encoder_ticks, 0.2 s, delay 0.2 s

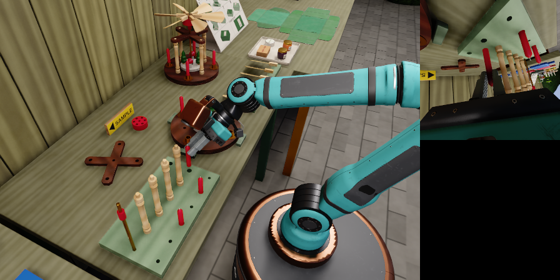R joints -21 -30 138 55 46 -79, 385 266 114, 28 74 -61, -94 35 0, 13. Camera -76 694 742, 49 -54 -68, -75 -67 0
1808,1710,3616,2670,2576,1148,13

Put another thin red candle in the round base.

1945,1711,3562,2655,2717,1109,8
